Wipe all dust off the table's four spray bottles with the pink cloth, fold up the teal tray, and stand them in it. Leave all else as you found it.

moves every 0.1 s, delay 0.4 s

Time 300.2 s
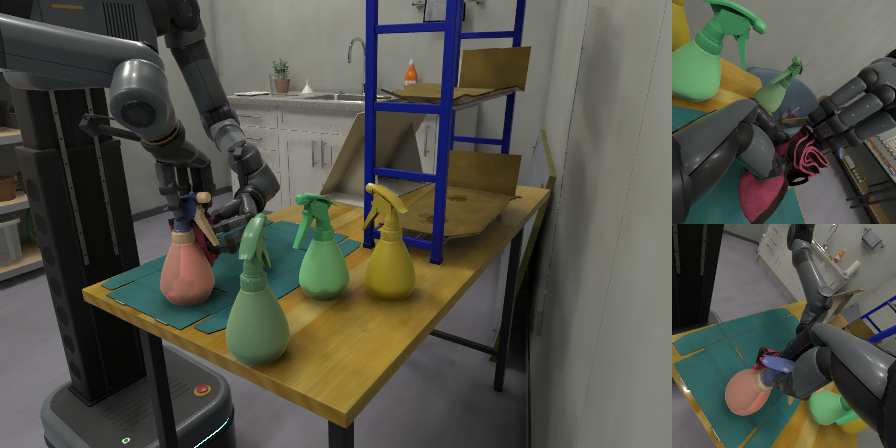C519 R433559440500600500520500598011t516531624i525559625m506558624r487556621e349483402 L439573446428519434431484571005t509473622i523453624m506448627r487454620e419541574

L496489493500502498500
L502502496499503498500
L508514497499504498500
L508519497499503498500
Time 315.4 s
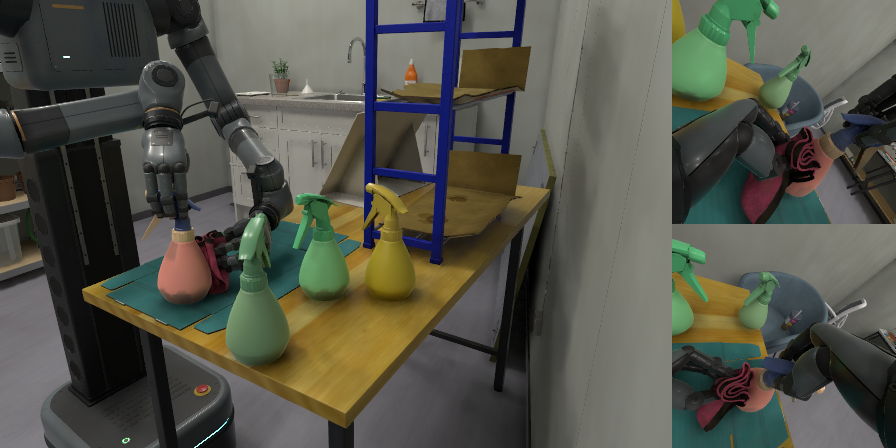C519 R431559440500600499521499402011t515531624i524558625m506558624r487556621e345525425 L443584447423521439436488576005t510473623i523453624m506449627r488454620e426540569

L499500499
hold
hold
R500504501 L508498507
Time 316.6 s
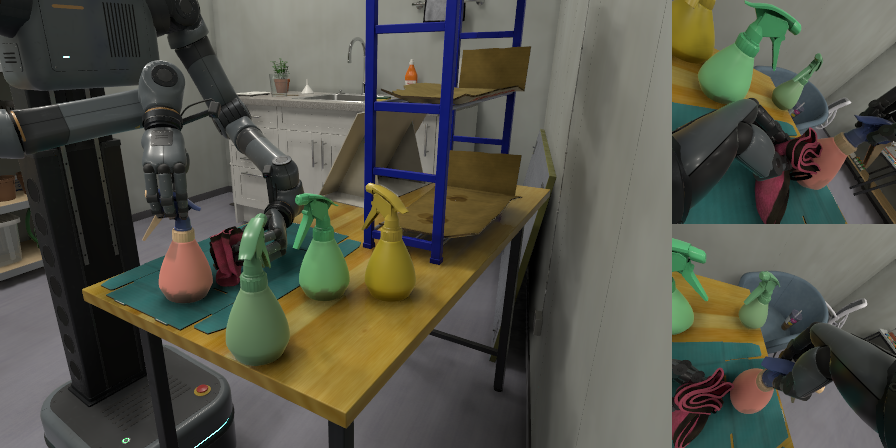C519 R431559440500600500522500402011t515531624i524558625m506558624r487556621e345525425 L453582458422525442439490578005t510473623i523453624m506449627r488454620e431537576

R501477501e514466471 L527464521498517485500
R501476499e517455465 L530468527506517479500
R501478497e514458472 L526471530512513474500
R499479500e511466481 L518475526515510477500
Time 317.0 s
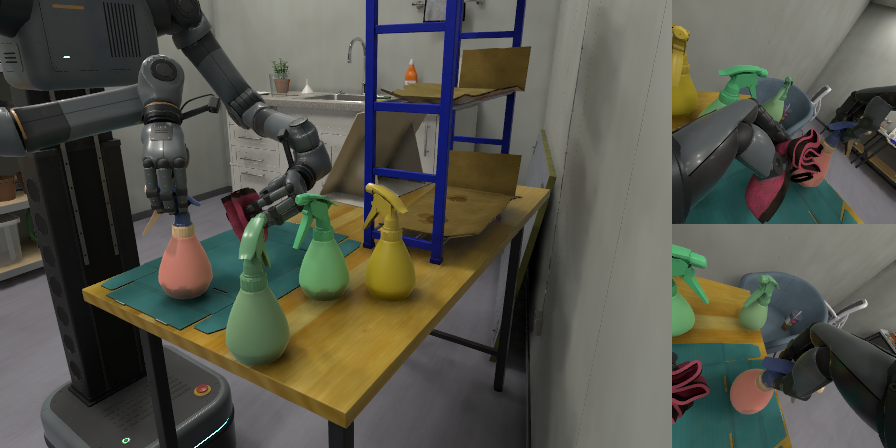C519 R431555440500600500522500402011t515531624i524558625m506558624r487556621e346523423 L459562464421540454453508588006t511473623i523453624m506449627r488454620e440530581

R498481501e508474488 L510482518514508485500
R499489500e504486493 L506490509509504493500
Re502495498
L501501499501501500500
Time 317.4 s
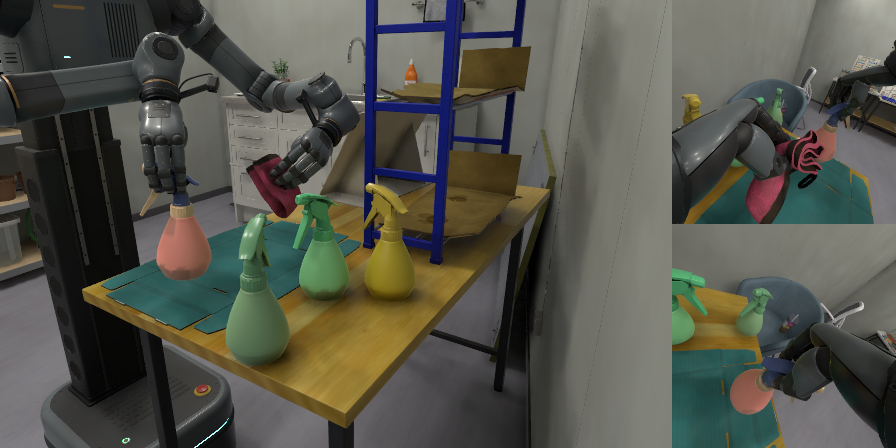C519 R432545440500600500522500402011t515531624i524558625m506558624r487556621e352506411 L471550476431568477476508597006t511473623i523453624m506449626r488455620e452517587

hold
hold
hold
hold
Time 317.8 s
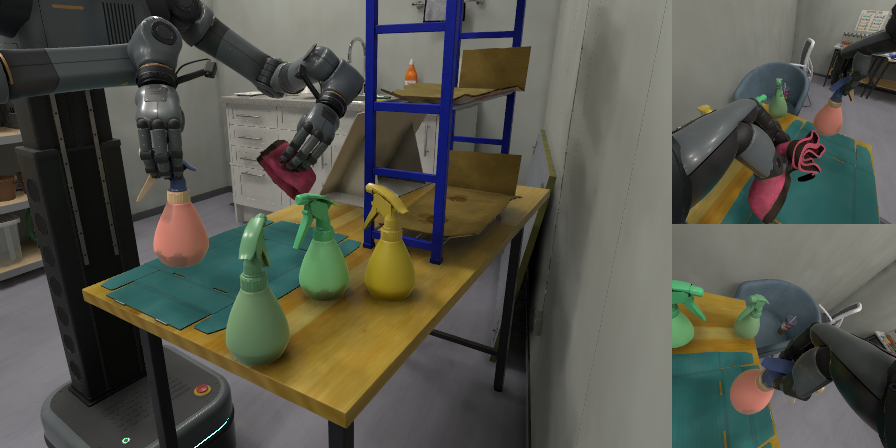C519 R431541440500600500522500402011t515531624i524558625m506558624r487556621e353502410 L473547480437576488481500598006t511474623i523453624m506449626r488455620e455513587

R500500500
hold
hold
hold
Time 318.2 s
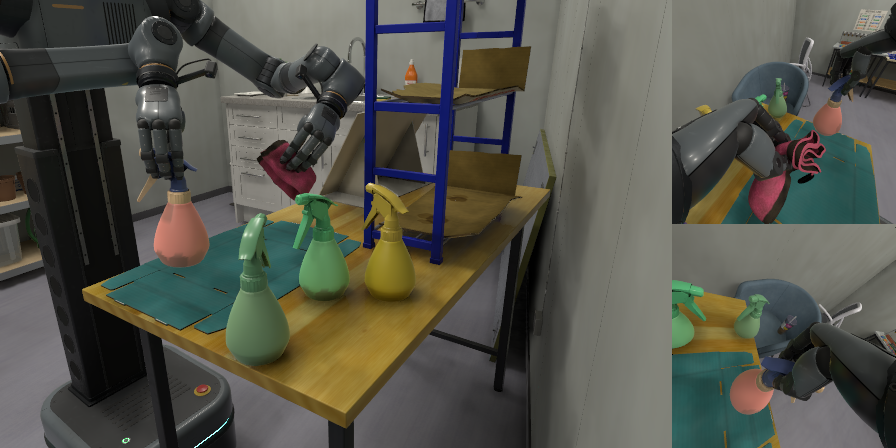C519 R431541440500600500522500402011t515531624i524558625m506558624r487556621e353502410 L473547480437577489482500598006t511474623i523453624m506449626r488455620e455513586

hold
hold
R502504499500503500500e503499500 L494504496493503499500
R504508498500506500500e507498501 L486508491485507499500
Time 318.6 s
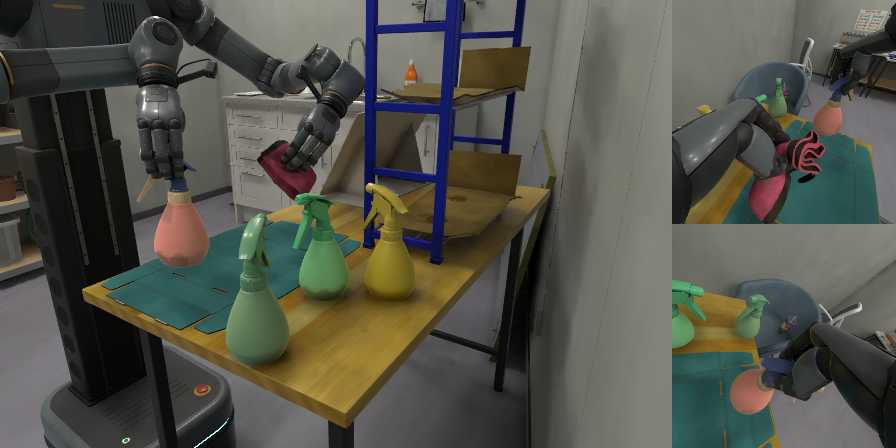C519 R431541440500600500522500402011t515531624i524558625m506558624r487556621e353502410 L473547480437576489482500598006t511474623i523453624m506449626r488455620e455513586

R507513496500510500500e512497502 L478513486478510499500
R509516495500513500500e515497504 L472514482471511498500
R510518495500514500500e515499505 L467513478467507497500
R510518494500514500500e515501507 L462510476465502497500
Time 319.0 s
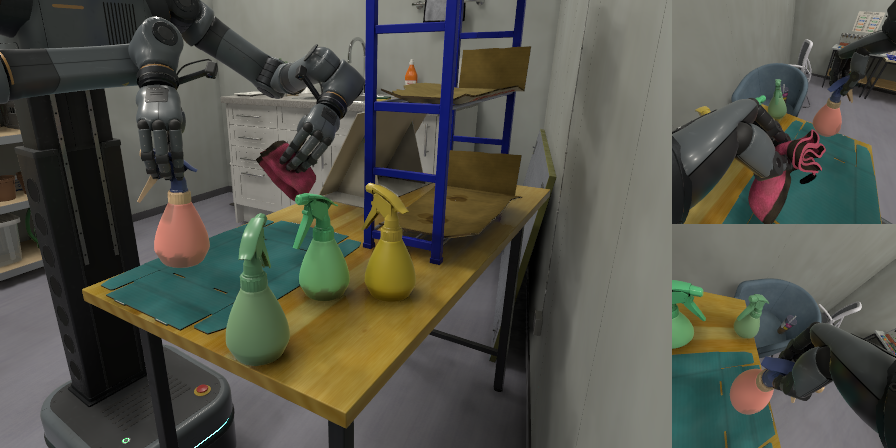C519 R432543440500600500519500402011t515531624i524558625m506558624r487556621e355502410 L471548479437576485485507599006t511474623i523453624m506449626r488455620e453516586

R509518495499513500500e514503508 L461510477464497496500
R508517495499513500500e513504508 L461512478464493495500
R507514496500511500500e510504507 L467520481467490492500
R505511497500508500500e507503505 L474528485471487490500
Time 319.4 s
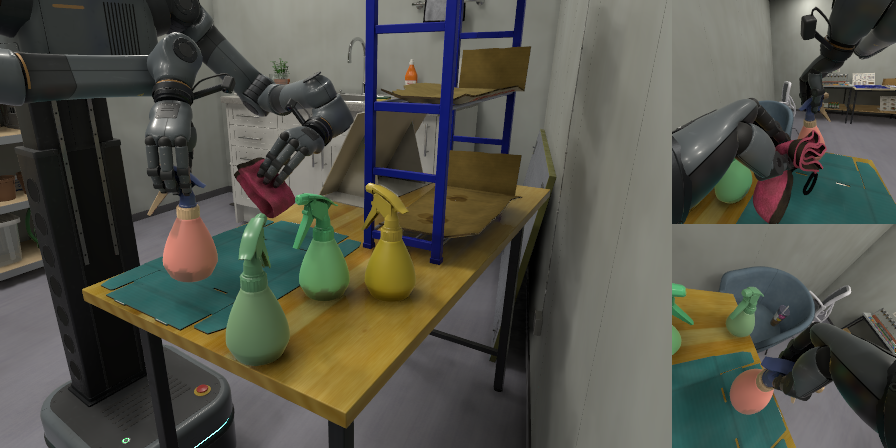C519 R436550438500600500500500400011t515531624i524558625m506558624r487556621e361502412 L459553469436567461498549587006t512473623i523453624m506449626r488455619e439530581

R503509498 L482529489477488491500e465512478
R501509499t505538483i498477490 L487524491483491493500e484505483
R500506500 L490516487491495496500e500501487
R500505501 L490511482497498498500e508499489
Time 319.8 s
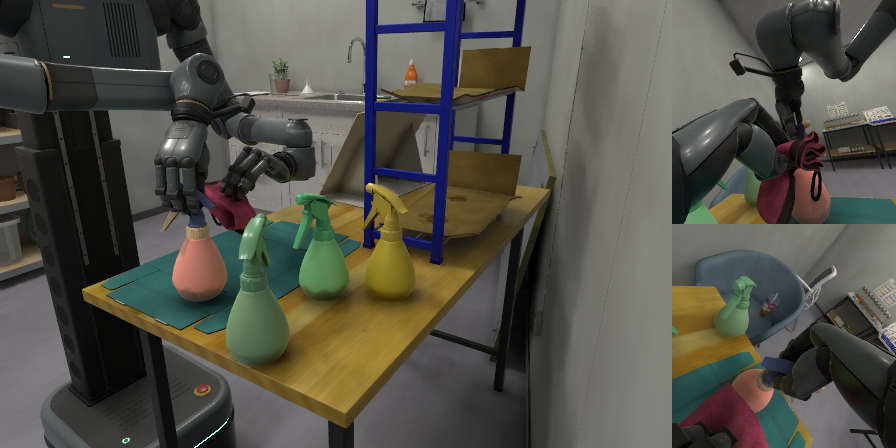C519 R439557436500600500482500402011t515531624i524558625m506558624r487556621e366503415 L445559459449543426496585552006t513473623i524452624m506449627r488455619e416542573

L492508480e507499488
R500505500501500500500 L493507481e503500487
L495506485
L496503489
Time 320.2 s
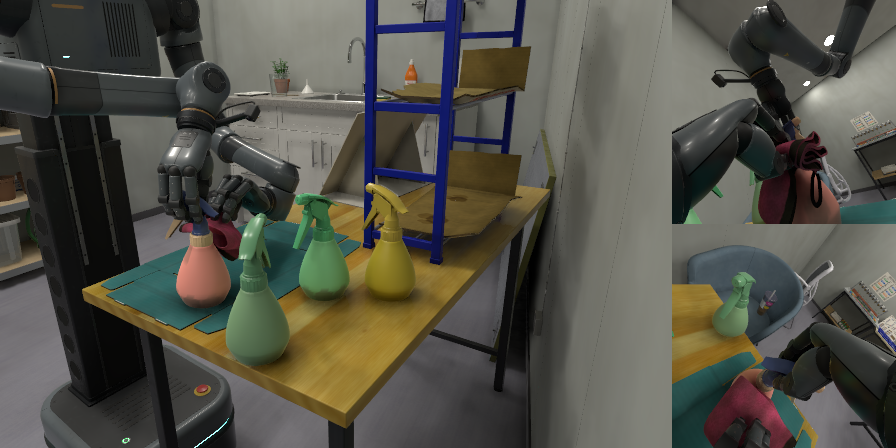C519 R440559435500600499480499402011t515531624i524558625m506558624r487556621e366504416 L439567453461529413499595532006t513473623i524452624m506449627r488455619e413543566

L498502494
L499501496
L499501497
hold
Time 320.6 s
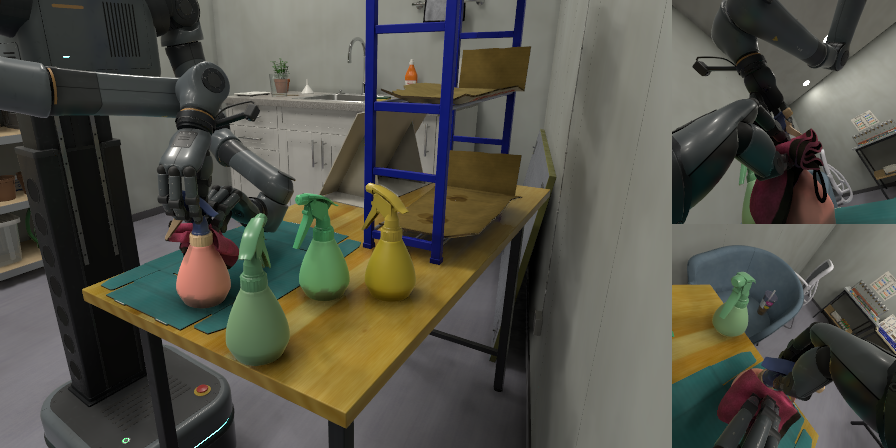C519 R440559435501600499480500402011t515531624i524558625m506558624r487557622e366504416 L436570446462529412499595532006t513473623i524452624m506449627r488455619e414543561

hold
hold
L502501496
L513501492
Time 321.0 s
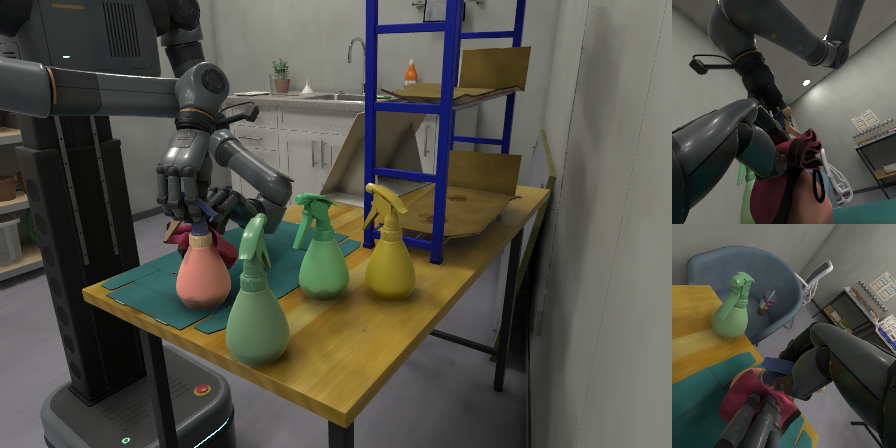C519 R440559435501600499480499402011t514531624i524558625m506558624r487557622e366504416 L436570446462530412499595532006t513473623i524452624m506449627r488455619e414543561

L524501488
L531500484
L526500486
L503500495
L482500506
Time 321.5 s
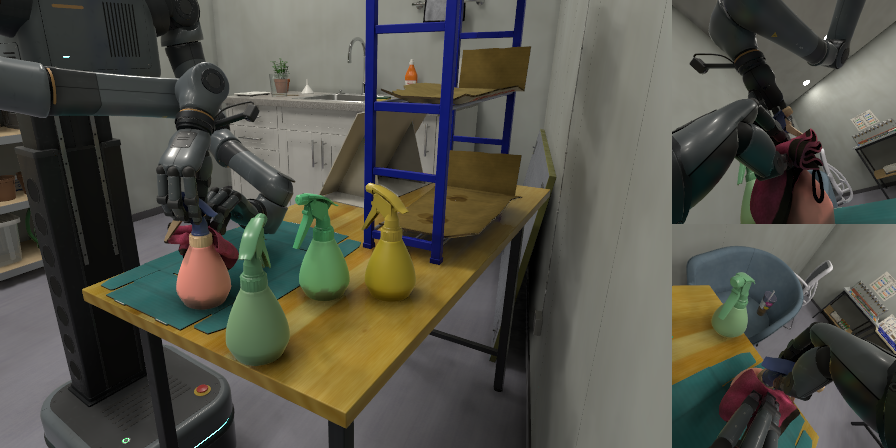C519 R440559435501600499480499402011t515531624i525559625m506558625r487557622e366504416 L438570445462530413499595532006t513473623i524452624m506449626r488455619e415543560

L471500511
Rm500487494r501493497 L474500509
L495499500
L517500491
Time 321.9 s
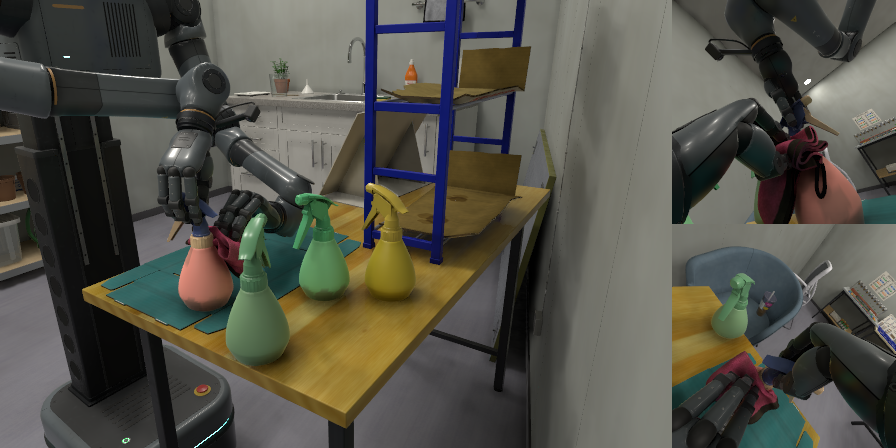C519 R440559434501600499480499402011t516532624i525560626m506558625r487557622e366504416 L445570442462530413499595533006t513473623i524452624m506449627r488455619e419542556

L529500486
L525500487
L503499496
L482500506
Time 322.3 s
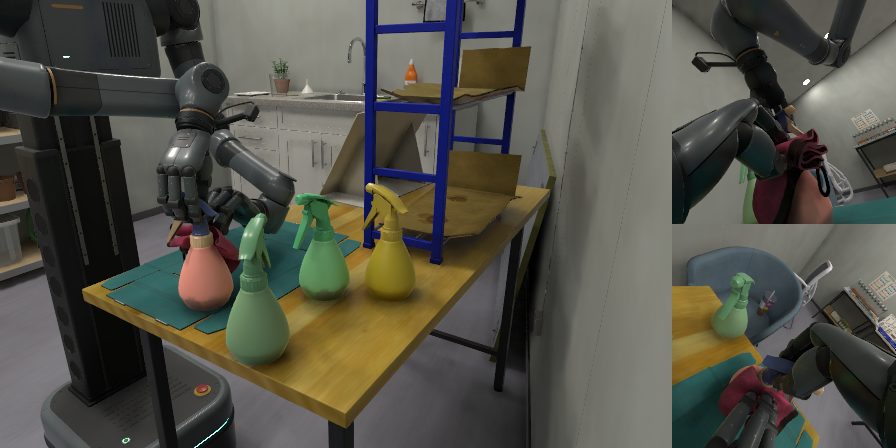C519 R440559435501600499480499402011t516532624i525560626m506558625r487556622e366504416 L438570445462530413499595533006t513473623i524452624m506449626r488455619e415543559

L471500512
L474500510
L495500500
L518500491
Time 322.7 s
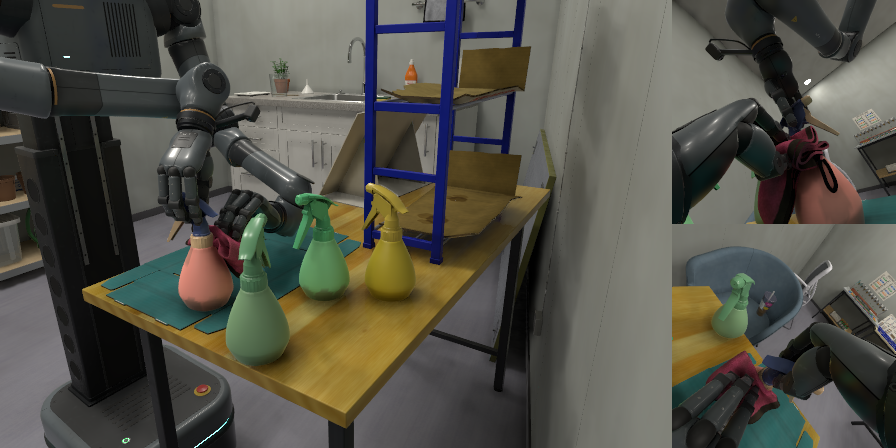C519 R440559434501600499480499402011t516532624i525560626m506558625r487556622e366504416 L446570443462530413499595533006t513473623i524452624m506449627r488455619e418542556

L529500486
L525500487
L503500497
L482500506
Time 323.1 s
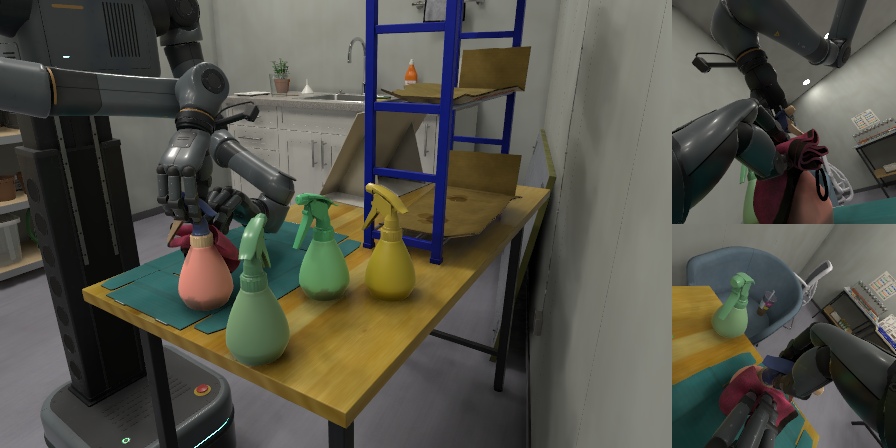C519 R440559435501600499480499402011t516532624i525560626m506558625r487556622e366504416 L438570446462530412499595533006t513473623i524452624m506449626r488455619e414543559

L471500511
L471499511
L481500506
hold
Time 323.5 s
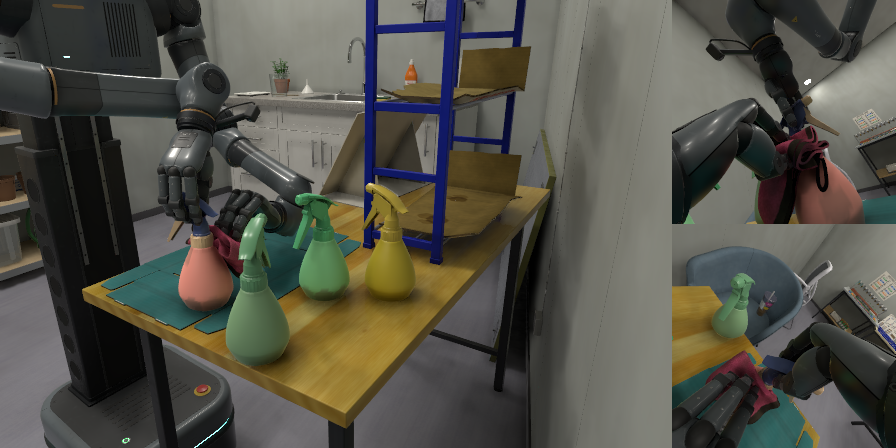C519 R440559435501600499480499402011t516532624i525559626m506558625r487556622e366504416 L447570442462530413499595532006t513473623i524452624m506449627r488455619e420541553

hold
R500504501
hold
hold
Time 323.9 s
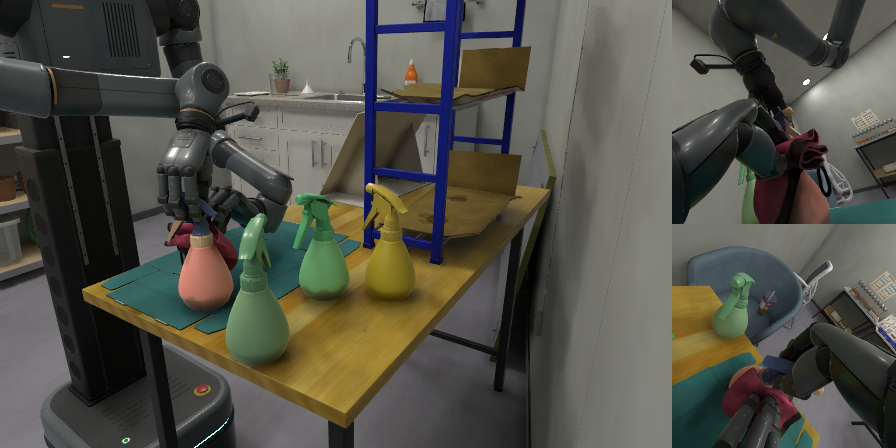C519 R440559435501600499480499402011t516532624i525559626m506558625r487556622e366504416 L436570446462530412499595533006t513473623i524452624m506449627r488455619e411544560

R500500501 L502499503e504499505
R500496501501498501500t504537483i498475489m500488495 L504497507e506499510
R500495501500490501500 L505497510e506499512
R500496500500481500500 L504497510e506499511
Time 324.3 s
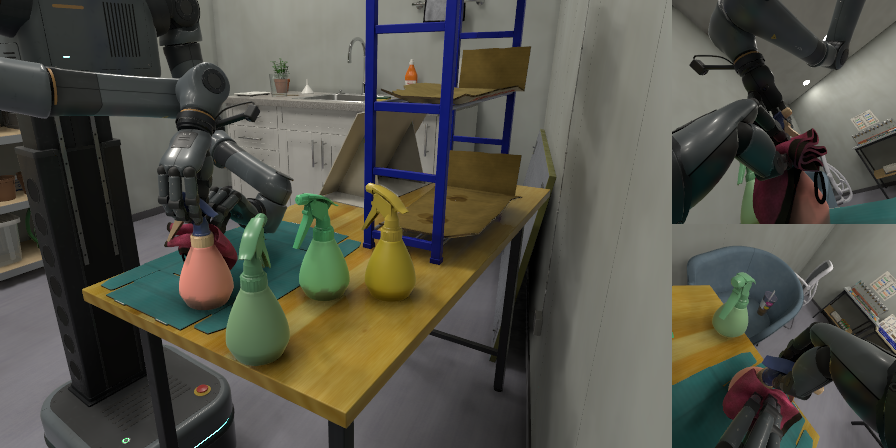C519 R440559435501600499480499402011t516532624i525559626m506558625r487556622e366504416 L436570446462530413499595532006t513473623i524452624m506449627r488455619e411544560

R499498499501469500500 L503497509e506498510
R499499498501460500500 L503498507e506498508
R499499498501456500500 L504498505500502500500e507498504
R500499499501456499500 L504499503499503500500e508498499
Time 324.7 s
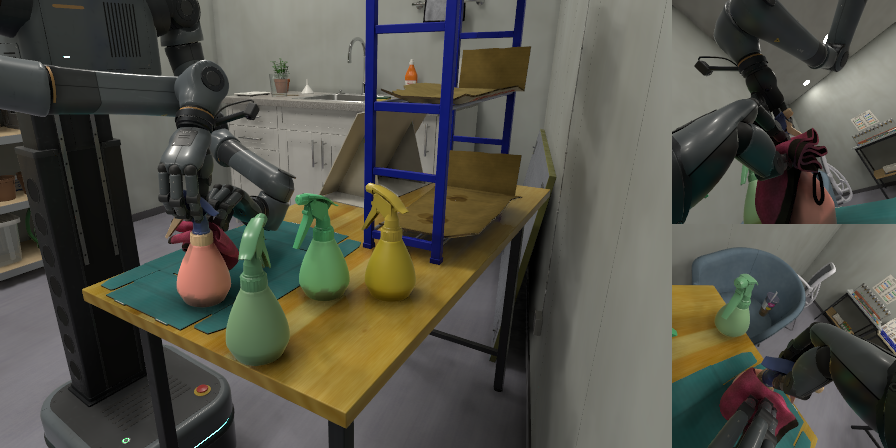C519 R440558435500600499490499400011t515531624i525559626m506558625r487556622e364501413 L438569450462530413499595533006t513473623i524452624m506449627r488455619e414543565

R500500499501464499500 L505500501499504501500
R500500500500474499500 L504501498500505501500
R501504500500486500500 L499503492500503500500e510498491
R501507500501495500500 L494504487e506499490
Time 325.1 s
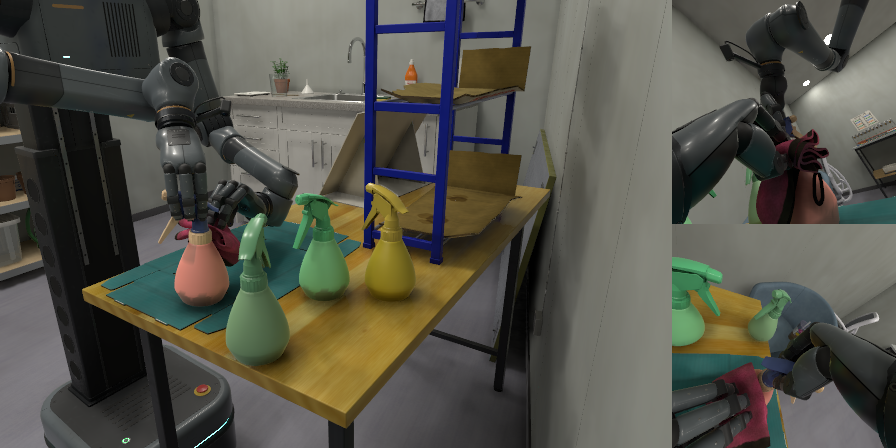C519 R440557435499600500547500412011t515531624i525559626m506558625r487556622e353491405 L439568452460530413500595533006t513473623i524452624m506449627r488455619e417543567

R500506500 L493505487
R498505500 L494504489
R499506500 L496502494
L499501497
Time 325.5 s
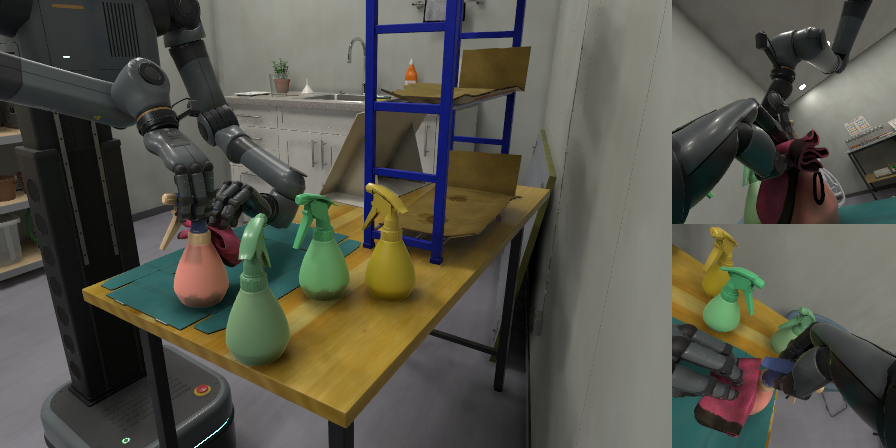C519 R440559434500600499573500431011t515531624i525558626m506558625r487556622e347489403 L439569450456529415501595532006t513473623i524452624m506449627r488455619e421542563

R500505501
hold
hold
L500500499
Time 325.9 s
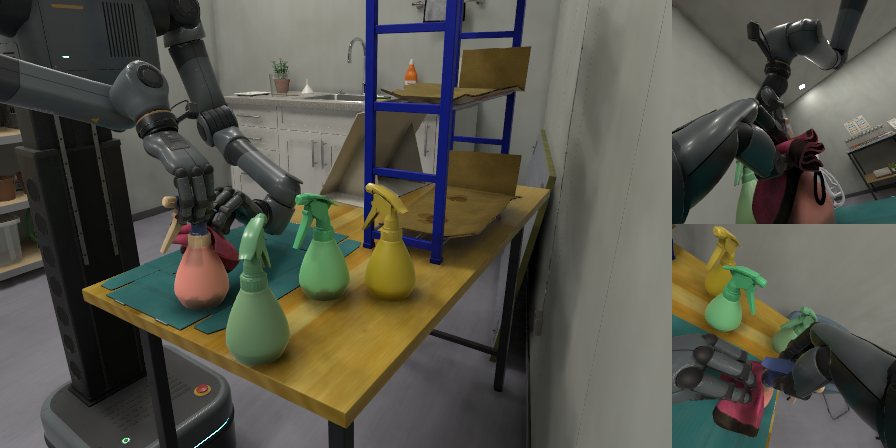C519 R440559434500600500573500432011t515531624i524558625m506558625r487556622e347489403 L437570447456529415501595532006t513473623i524452624m506449627r488455619e420542560

L502500498
L512500493
L523501487
L529501483
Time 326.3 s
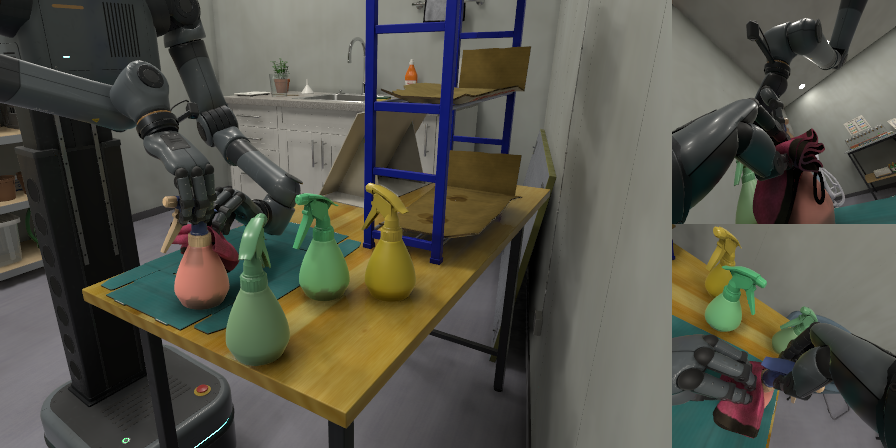C519 R440559434500600500573500432011t515531624i524558625m506558625r487556622e347489403 L437570446456529415501595532006t513473623i524452624m506449627r488455619e420542560

L525500484
L505500494
L484500507
L472501514
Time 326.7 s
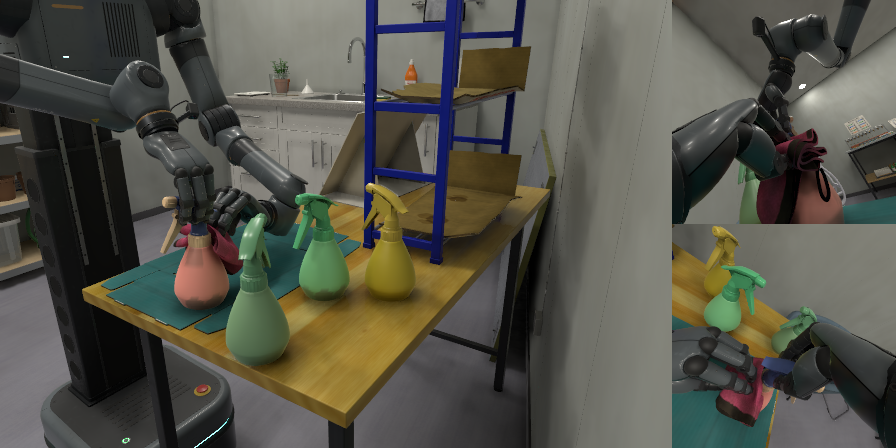C519 R440559434500600500573499431010t515531624i524558626m506558625r487557622e347489403 L444570444456529415501595532006t513473623i524452624m506449627r488455619e426540553

L473501512
L493501501
L515500490
L526500484
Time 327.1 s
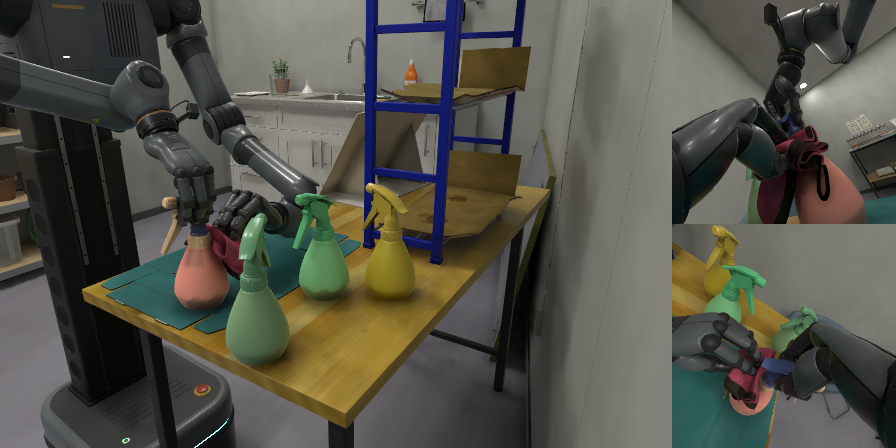C519 R440559434500600500573500431011t514531624i524557625m506558625r487557622e347489403 L445570443456529415501595532006t513473623i524452624m506449627r488455619e425540553

L524500484
L505500495
L484500507
L472501514
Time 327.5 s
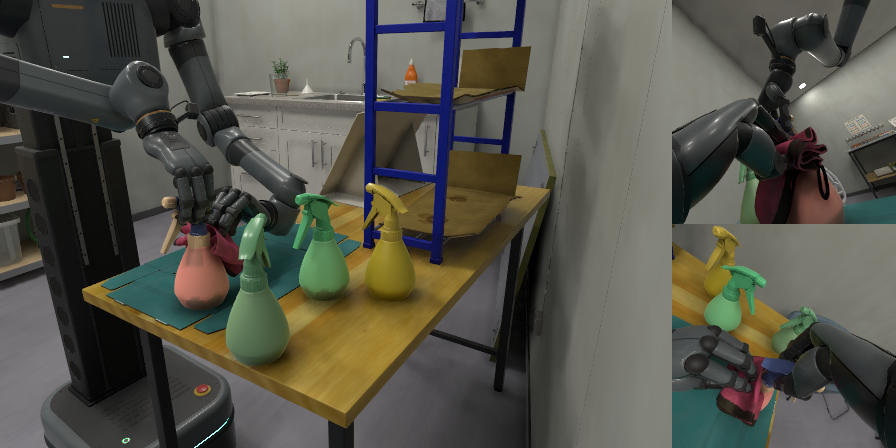C519 R440559434500600500573499431010t514531624i524558625m506558625r487557622e347489403 L442570444456529415501595532006t513473623i524452624m506449626r488455619e422541556

Rt507538483i498478489m500488494 L473501512
L492501501
L515500490
L527500484
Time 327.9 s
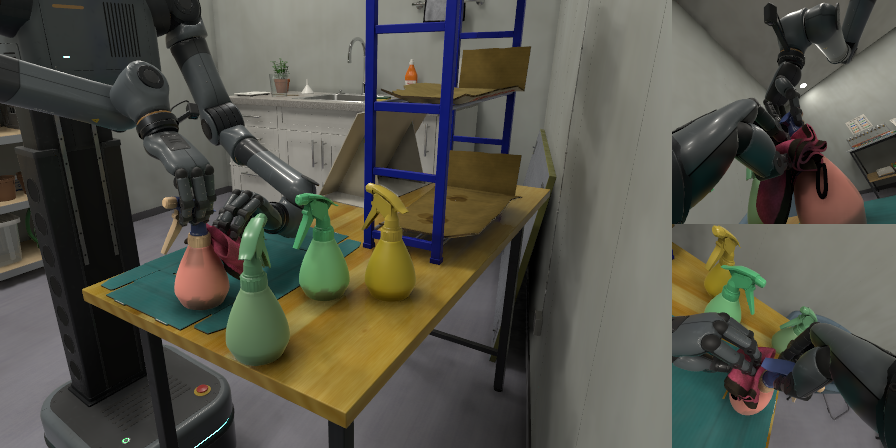C519 R440559434500600500573500431011t514530624i524557625m506558625r487557622e347489403 L444570443456529415501595532006t513473623i524452624m506449627r488455619e422541556

L525500484
L504501495
L484500507
L473500514
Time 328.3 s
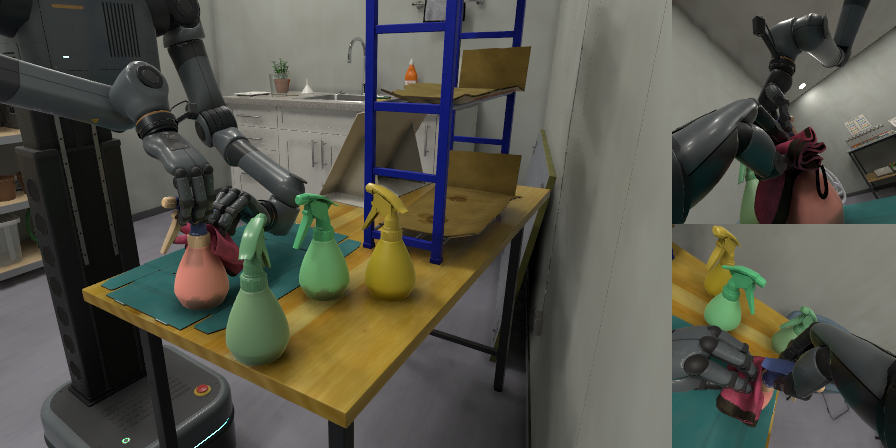C519 R440559434500600499573499431010t514531624i524558625m506558625r487557622e347489403 L442570445456529415501595532006t513473623i524452624m506449626r488455619e421541555

L471500513
Rt508538483i498478490 L480501507
hold
hold
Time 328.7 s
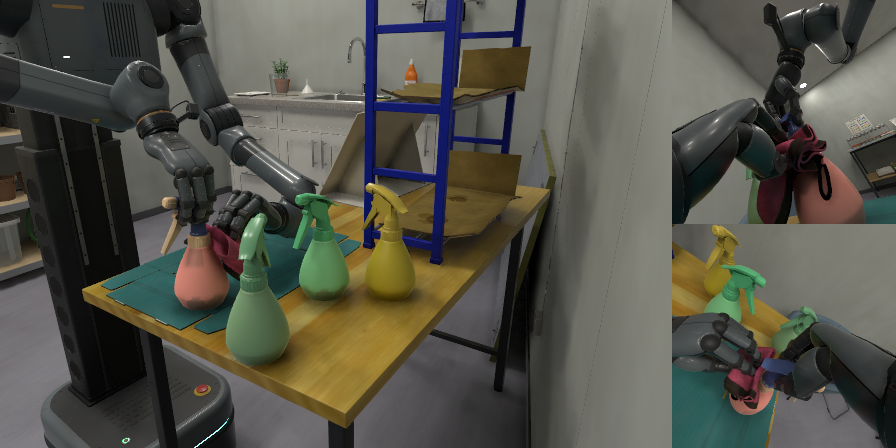C519 R440559434500600500573500431010t514530624i524557625m506557624r487557622e347489403 L445570443456529415501595532006t513473623i524452624m506449627r488455619e424540552

hold
hold
hold
hold
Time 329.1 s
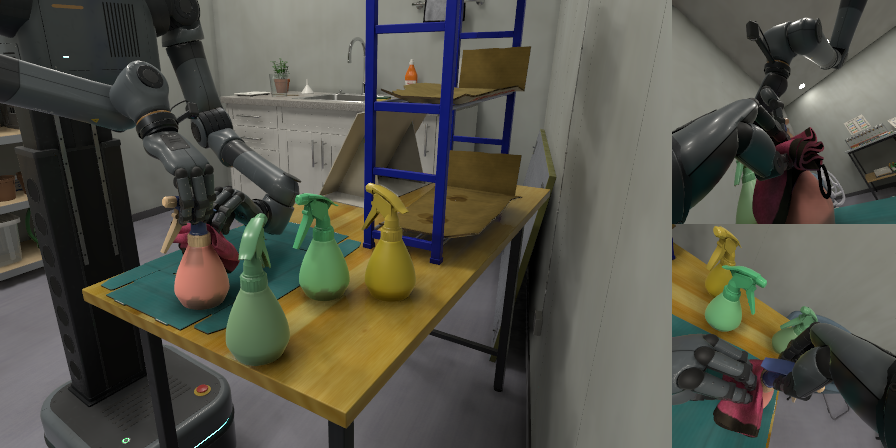C519 R440559434500600500573500432011t515530624i524557625m506557624r487556621e347489403 L437570446456529415501595532006t513473623i524452624m506449627r488455619e417543559

R500499501 L504498506
R501490501 L508495515500501500500e504499514
R504470499 L507496523502502497500e508498524
R505452498 L502498528504503494500e506497530
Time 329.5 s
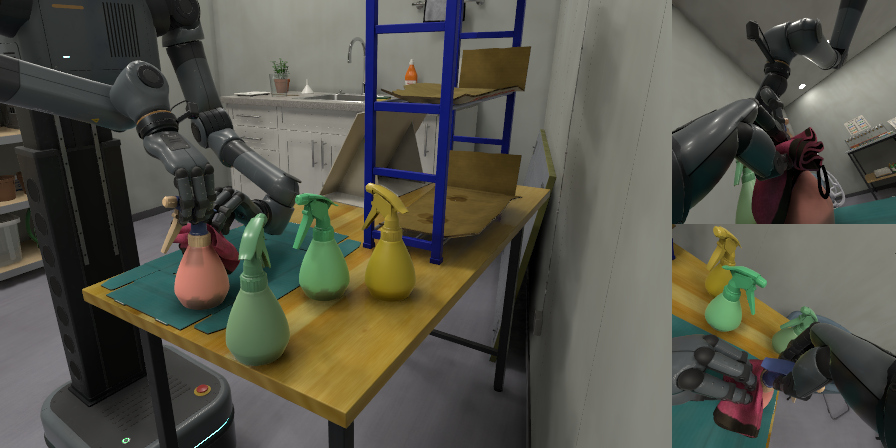C519 R440559434500600500573500432011t515530624i524557625m506557624r487556621e347489403 L437570446456529415501595532006t513473623i524452624m506449627r488455619e417543559

R505447498 L494502532506505491500e503496534
R505450498 L488506533509507488500e503494536
R506453497 L483510534511508485500e504491538
R507454496 L480512535512509483500
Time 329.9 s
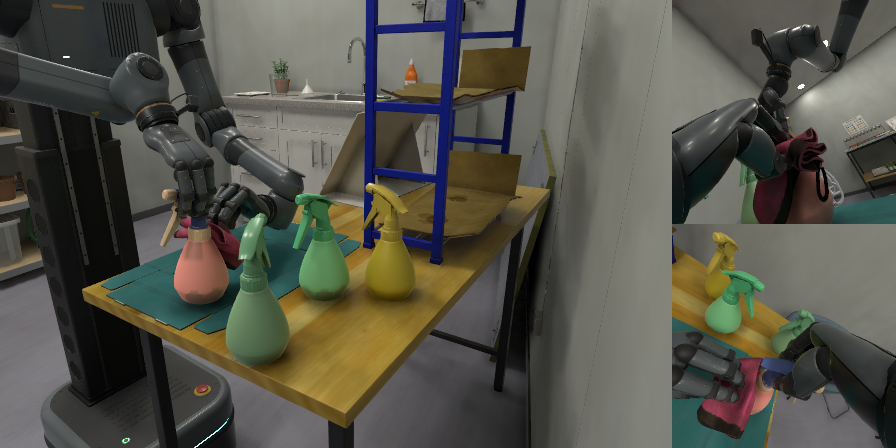C519 R441550434500600500573500431011t515530624i524558625m506557624r487556621e347483402 L440569453455532417504594534006t513473623i524452624m506449627r488455619e419542568

R511457495500498500500 L478513535513509483500
R517462493500495500500e506480500 L477513533513510483500
R525469489499492500500 L476513532513510483500
R531475486499489500500 L477513532513509483500
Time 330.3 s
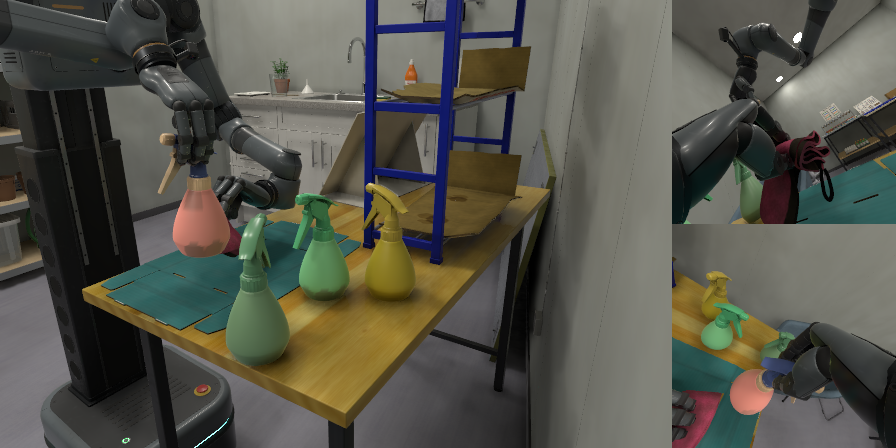C519 R443529433500600500573500431011t515530624i524558625m506557624r487556621e348473401 L434573468456552427526585546006t513473623i524452624m506450626r488455619e420538584

R536480484500487500500 L480511530513508485500
R539484483500486499500 L484508526513507487500
R541490482500486499500 L492504520512504491500
R541496481500486499500 L502498513512500495500
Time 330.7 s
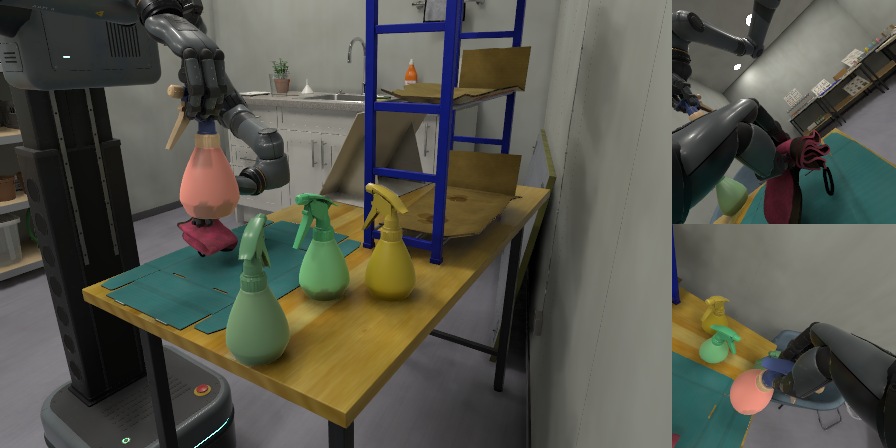C519 R452514429500600500579500438011t515530624i524558625m506557624r487556621e352467401 L424579483464575445552565555006t514473623i524452624m506450626r488456619e422531599

R541504481500486499500e525501509 L512492506512495500500e506494504
R541510481500486499500 L521486500512492504500e515493499
R541514481500487500500 L528481494512489508500
R540517481501487500500 L534478490512487510500
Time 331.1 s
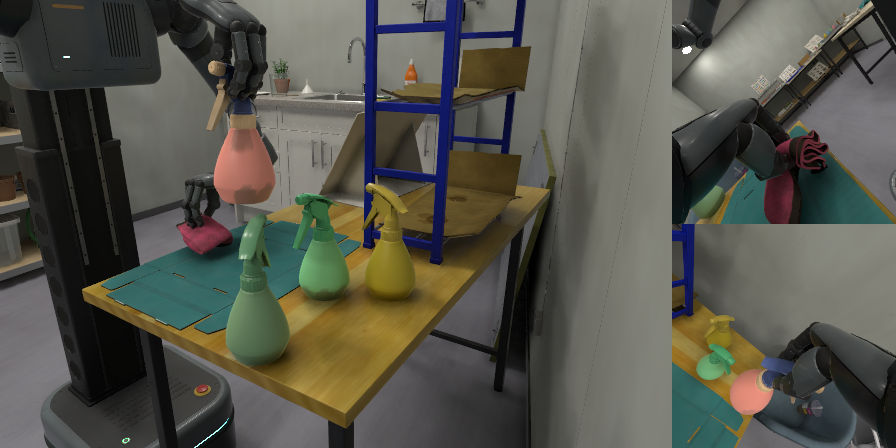C519 R469508422499600500590500456011t515530624i524558625m506557624r487556621e361467404 L419583494474589463565545561006t514473623i524452624m506450626r488456619e425525605

R537523482502489501500 L537477488512485511500
R531527483502492503500 L536478488511485511500
R522526487502495503500 L529482490509488509500
R515524490502497503500 L524485493507491507500
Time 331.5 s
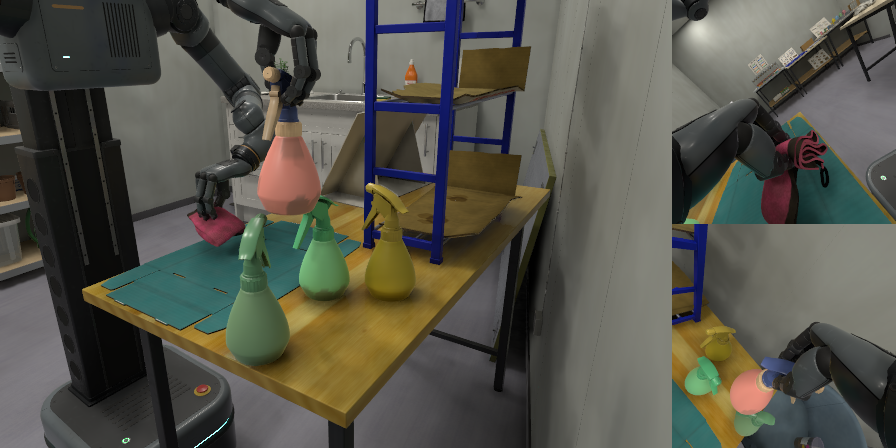C519 R487511415499600501597501475011t516530624i524558625m506557624r487556621e375469411 L428576494471592476553537576006t513473623i524452624m506450626r488456619e432523604

R512523492502499503500 L521486494506491506500
R508527495501499502500 L523484493507490507500
R504535498 L530481491509488510500
R500536500498501499500 L532480490510487510500
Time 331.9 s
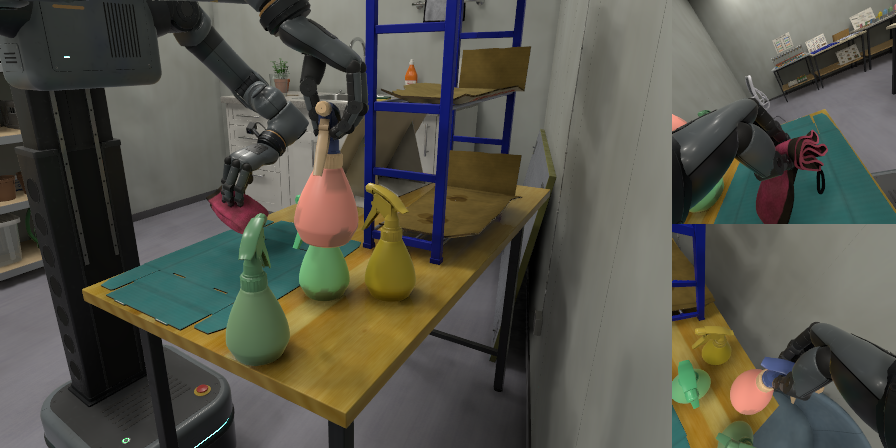C519 R498521409494600504599506486011t516530624i524558625m506557624r487556621e387472420 L441568490461591483534531589006t512473623i524452624m506450626r488455619e437522600

R495531503497502497500 L527483491509489508500
R491526505497502495500e473513469 L521486492507491506500
R489525507497502495500 L519486493506491506500
R490529507497501496500 L524484493508490508500
